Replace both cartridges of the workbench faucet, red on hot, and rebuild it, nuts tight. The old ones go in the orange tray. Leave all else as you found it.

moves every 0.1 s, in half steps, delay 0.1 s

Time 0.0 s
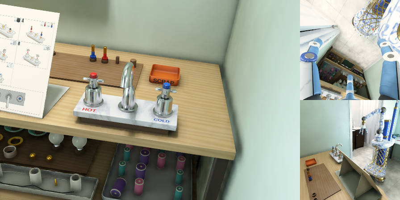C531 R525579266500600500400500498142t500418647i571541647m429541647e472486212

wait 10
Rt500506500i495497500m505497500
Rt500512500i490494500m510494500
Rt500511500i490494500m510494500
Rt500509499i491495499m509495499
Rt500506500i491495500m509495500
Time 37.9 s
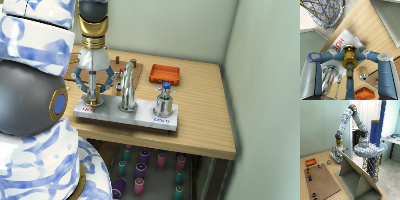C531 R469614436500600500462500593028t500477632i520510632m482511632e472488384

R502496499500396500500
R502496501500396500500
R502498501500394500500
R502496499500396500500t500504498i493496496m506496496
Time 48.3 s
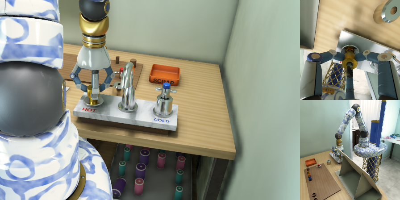C531 R469613436500600499600500500028t500478632i518511632m480511632e458487386

R501496498502394501500
R500496500500394500500
R502496501500396500500
R502496499500396500500e533498495
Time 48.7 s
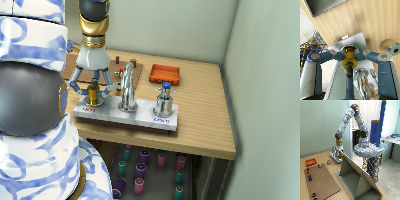C531 R469613436500600500577500564028t500477632i519511632m481511632e463487385

R502496499500396500500
R502496499500396500500
R501496498502396501500
R502496499502396501500
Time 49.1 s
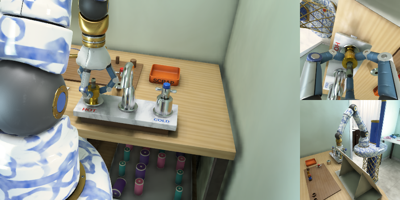C531 R469613436500600500500500600028t500477632i519511632m481511632e469487384

R502496499500396500500
R502496501500396500500i491493494
R502496501500394500500
R502496499500394500500
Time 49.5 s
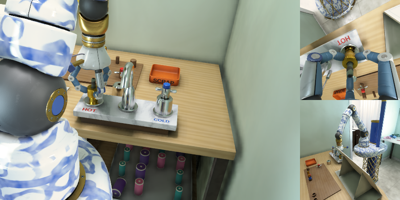C531 R469613436500600500430500571028t500478632i520510632m481511632e475488384

R502496499500396500500
R502496499500396500500
R502496499500396500500
R502498501500408500500
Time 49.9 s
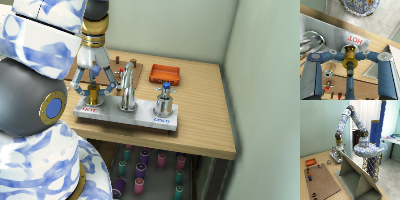C531 R469612436500600500400500501028t500477632i520510632m481511632e481489383

R500494500500448500500
R501492498500484500500
hold
hold
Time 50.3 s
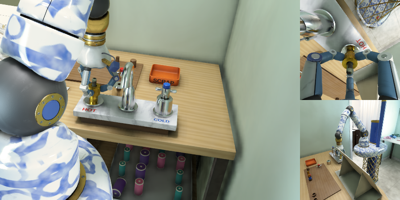C531 R469611436500600500403500477028t500477632i520510632m481511632e483489382

R500490500500510500500
R500478500500524500500
R500462500500542500500
R500448500500558500500
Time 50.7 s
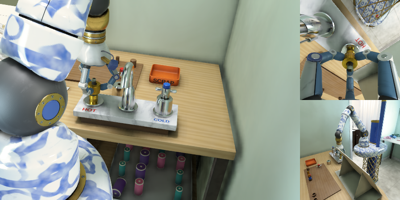C531 R469608436500600500401500489028t500477632i520510632m481511632e481486379

R500442500500566500500
R499444502500566500500
R500458506500558500500
R498472514499550502500
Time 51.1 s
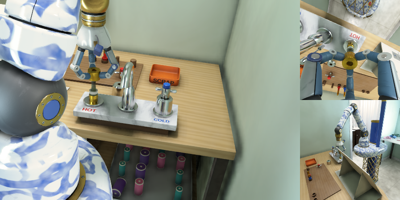C531 R469596436500600500409500541028t500477632i520510632m481511632e475482373

R498490527499538502500i490495493m508495495
R497506545500526500500
R497526566500524500500
R494540584500526500500e518550579
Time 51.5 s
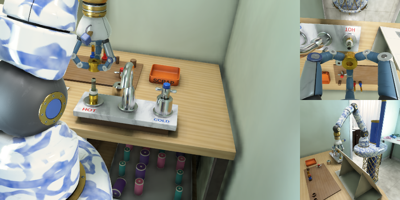C531 R469596443500600500420500559028t500477632i519510632m481510632e476486380

R493550592500528500500
R493554592502528501500
R493556577502524499500
R495558557502518499500
